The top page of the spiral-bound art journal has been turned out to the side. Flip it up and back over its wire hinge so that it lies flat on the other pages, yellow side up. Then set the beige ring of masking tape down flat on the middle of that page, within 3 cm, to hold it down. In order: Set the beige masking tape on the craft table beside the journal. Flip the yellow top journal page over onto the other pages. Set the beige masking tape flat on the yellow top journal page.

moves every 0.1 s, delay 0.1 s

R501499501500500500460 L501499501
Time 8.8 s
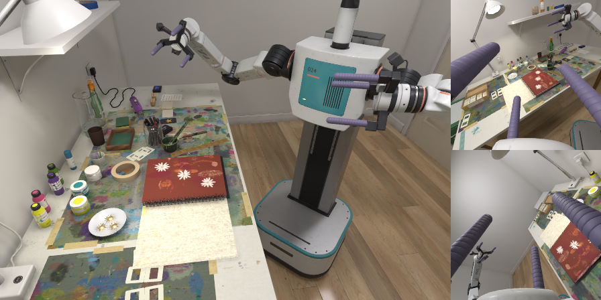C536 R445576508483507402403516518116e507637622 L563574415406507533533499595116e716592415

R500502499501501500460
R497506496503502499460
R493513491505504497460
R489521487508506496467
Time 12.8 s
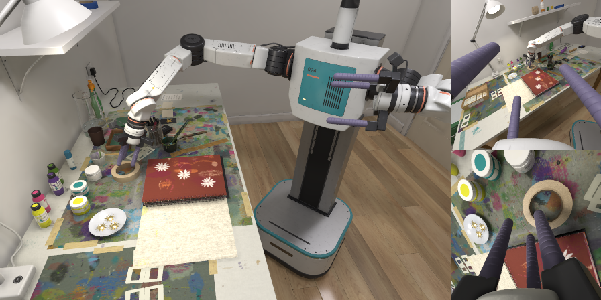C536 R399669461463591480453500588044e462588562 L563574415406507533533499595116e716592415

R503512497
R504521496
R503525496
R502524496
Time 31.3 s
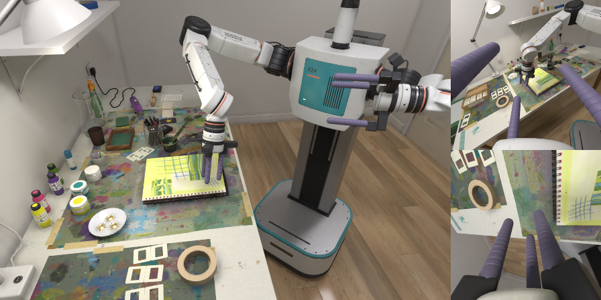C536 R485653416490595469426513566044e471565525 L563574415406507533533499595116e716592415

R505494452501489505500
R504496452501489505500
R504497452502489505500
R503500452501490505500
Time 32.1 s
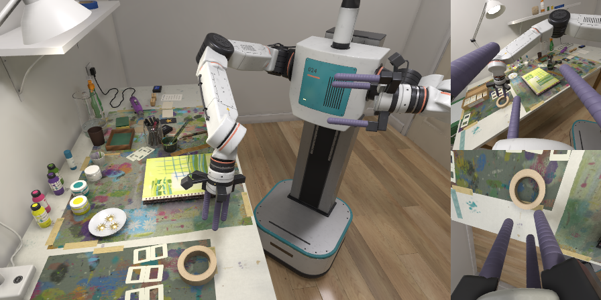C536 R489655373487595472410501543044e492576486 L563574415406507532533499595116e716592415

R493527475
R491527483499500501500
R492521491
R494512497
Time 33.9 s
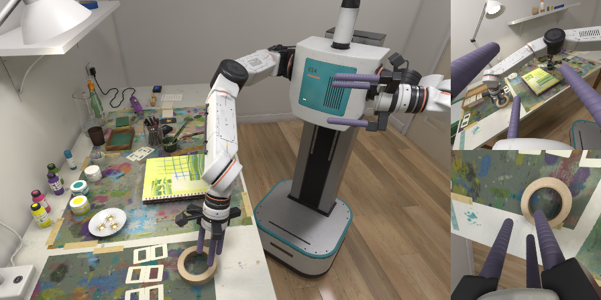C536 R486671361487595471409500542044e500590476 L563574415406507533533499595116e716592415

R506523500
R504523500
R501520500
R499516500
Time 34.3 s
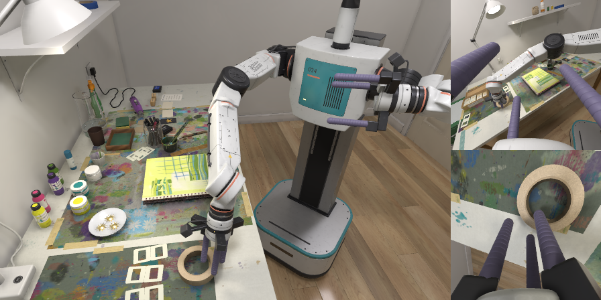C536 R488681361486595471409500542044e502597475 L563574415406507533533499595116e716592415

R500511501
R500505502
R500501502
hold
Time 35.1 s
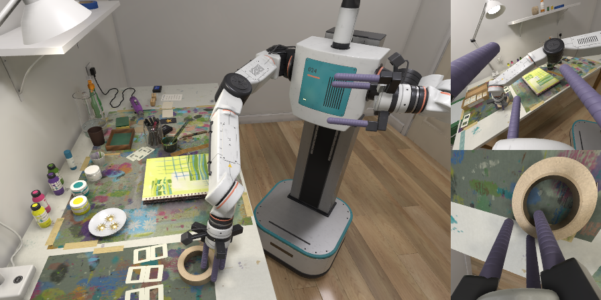C536 R488686360487595471409500542037e503599474 L563574415406507533533499595116e716592415

hold
R500499502500500500500
hold
hold
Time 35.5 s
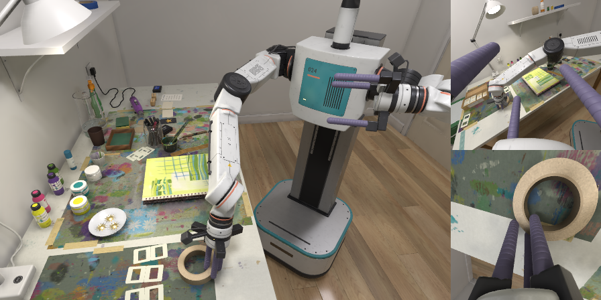C536 R488686360487595471409500542024e503599474 L563574415406507533533499595116e716592415

hold
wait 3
R501492501
R501483501
R500470502
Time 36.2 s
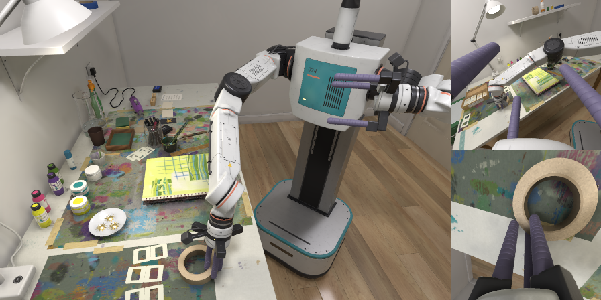C536 R488685360487595471409500542024e503598474 L563574415406507533533499595116e716592415

R499462505
R497461515500501500500
R494467526500503500500
R491479534500504500500
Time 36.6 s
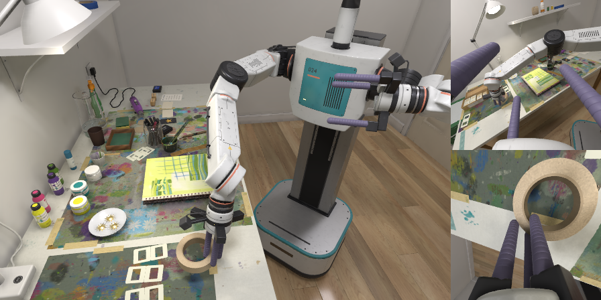C536 R488671363486595471410500543024e498588478 L563574415406507533533499595116e716592415

R489492541501505499500
R489500546501506499500
R488502550501506500500
R487502552501507500500
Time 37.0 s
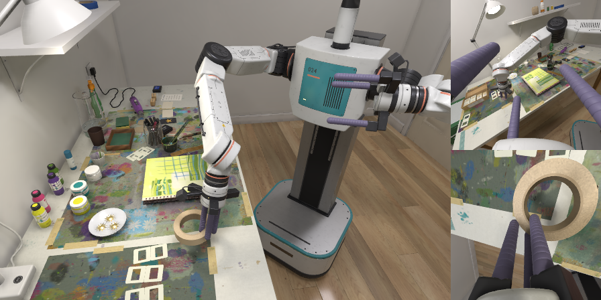C536 R483666382484594472414500551024e482576497 L563574415406507533533499595116e717592415

R487502553501507499500
R486503554501507499500
R486503554501507500500e484489538
R487502554501507500500
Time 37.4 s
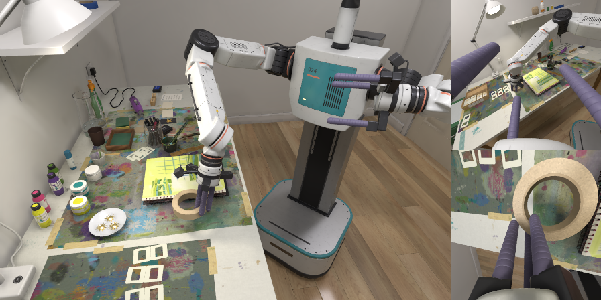C536 R478667402482595473419501559024e474572511 L563574415406507533533499595116e717592415

R487502553501507500500
R486503553501507500500
R486503553501506500500
R487502554501504500500
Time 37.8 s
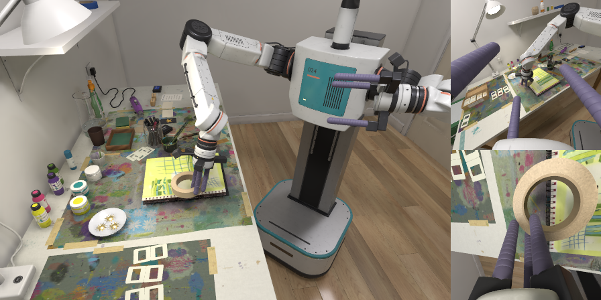C536 R472668425479595475426501567024e468568530 L563574415406507533533499595116e717593415

R487502553501502500500
R488505549
R490511542501501500500
R492516531
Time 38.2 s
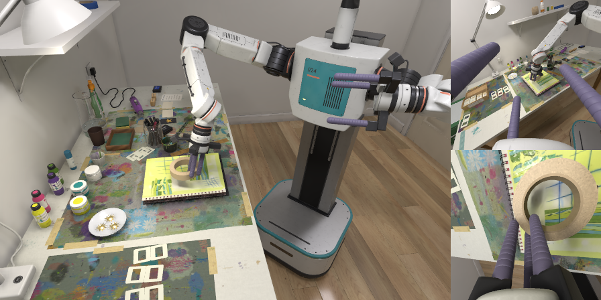C536 R466669448478595476428501569024e465569552 L563574415406507533533499595116e716593415

R495518517
R498517507
R500515503
R501511502
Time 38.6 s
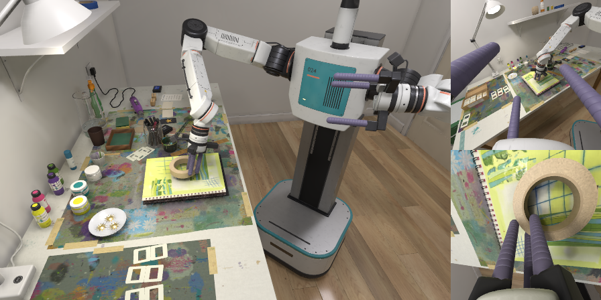C536 R464678456478595477429500570024e464574558 L563574415406507533533499595116e716592415

hold
hold
hold
hold
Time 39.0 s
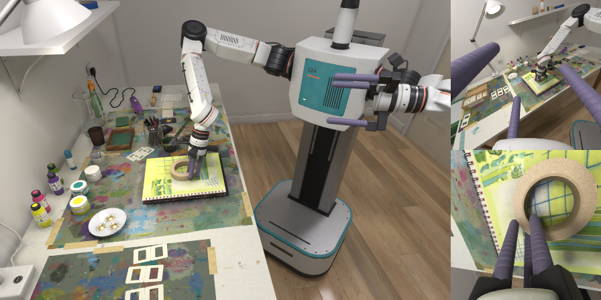C536 R464680456478595477429500570024e464574558 L563574415406507533533499595116e716592415

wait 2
R500499500
hold
R501499500
hold
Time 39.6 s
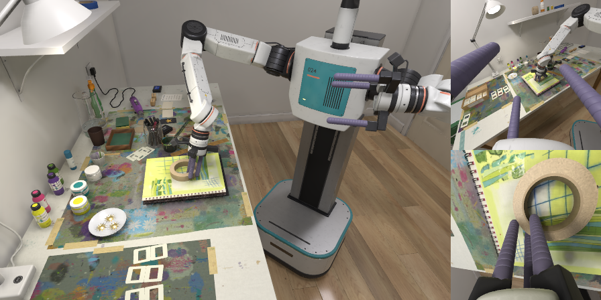C536 R464680456478595477429500570024e464574557 L563574415406507533533499595116e716592415

hold
R500499501500500500516
hold
hold
hold
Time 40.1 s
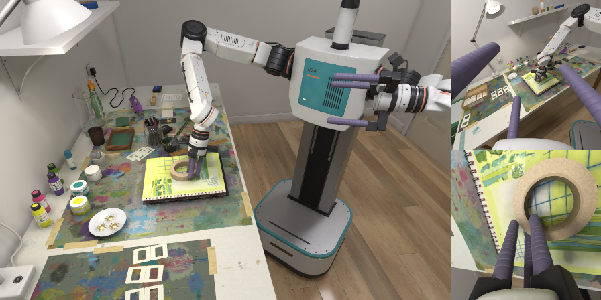C536 R464680456478595477429501570031e464574557 L563574415406507533533499595116e716592415

hold
hold
R500497501
R501492501
R502485502
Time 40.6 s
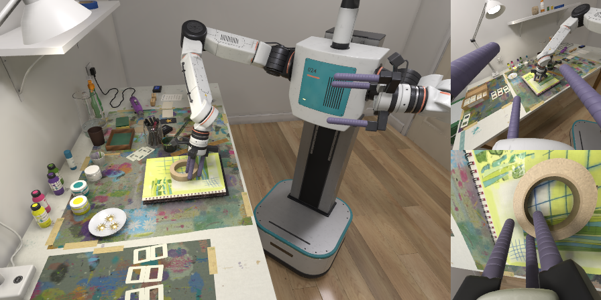C536 R464679456478595477429500570040e464574558 L563574415406507533533499595116e716592415

R503475503
R504466504
R510459505
R516455505
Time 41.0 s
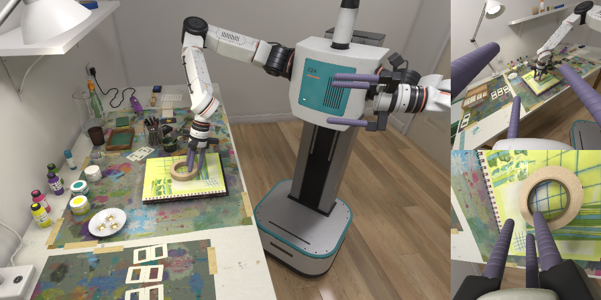C536 R466667457478595477429501570040e466569563 L563574415406507533533499595116e716592415

R519456505
R519460505
R515469504
R510480503
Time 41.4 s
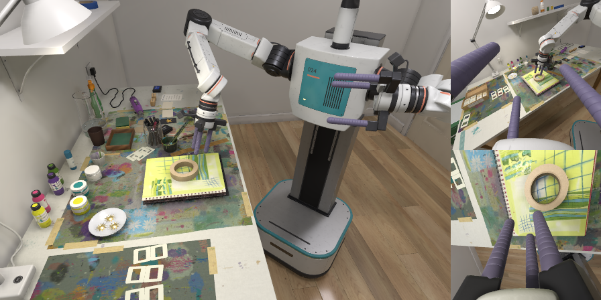C536 R473650459478595476429501570040e468564567 L563574415406507533533499595116e716592415

R505490502
hold
hold
hold
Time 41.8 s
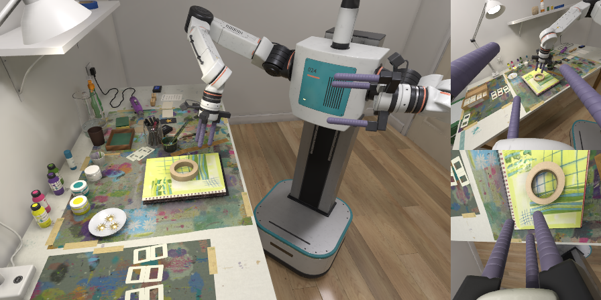C536 R475645460478595477429500570040e469562568 L563574415406507533533499595116e716592415

hold
hold
hold
hold
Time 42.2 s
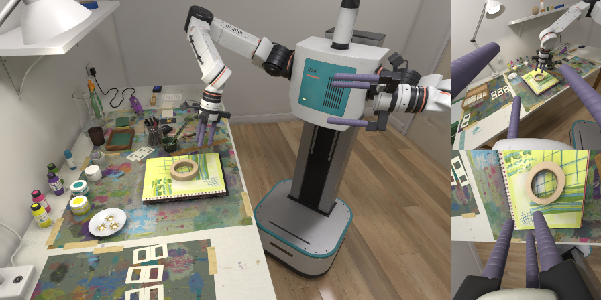C536 R475645460478595477429500570040e469562568 L563574415406507533533499595116e716592415

hold
hold
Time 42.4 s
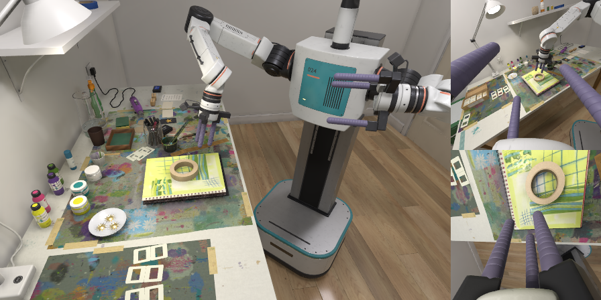C536 R475645460478595477429500570040e469562568 L563574415406507533533499595116e716592415

hold
hold
hold
hold
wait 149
done
